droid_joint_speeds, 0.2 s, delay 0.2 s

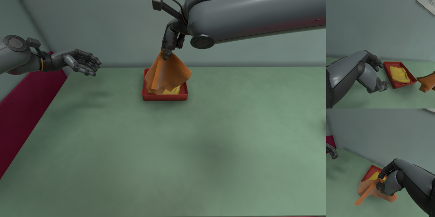R joints 124 65 -107 119 83 -46 92, 581 -9 286, 0 31 -95, 100 1 0, 0, tips 16 39 122, 24 54 123, 6 45 63, -14 43 56. L joints 46 88 -45 100 133 -34 21, 629 263 203, 0 -82 -57, -100 0 0, 44, tips 17 -17 123, 26 -77 125, 6 -77 124, -15 -77 121. Torso joints 585. Base. Head 0 49. Camera 128 0 537, 66 0 -75, 0 -100 0

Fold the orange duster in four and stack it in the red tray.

[-0.01, -0.02, 0.00, -0.03, 0.00, -0.01, 0.02, 1.00, 0.000, 0.000, 0.000, 0.000, 0.000, 0.000, 0.000, 0.000, 0.000, 0.000, 0.000, 0.000, -0.15, -0.05, 0.19, 0.03, 0.04, 0.03, -0.53, 0.59, 0.000, 0.036, 0.000, 0.000, -0.016, 0.000, 0.000, 0.000, 0.000, 0.000, 0.000, 0.000, 0.000, 0.000, 0.000, 0.00, 0.00, 0.00]
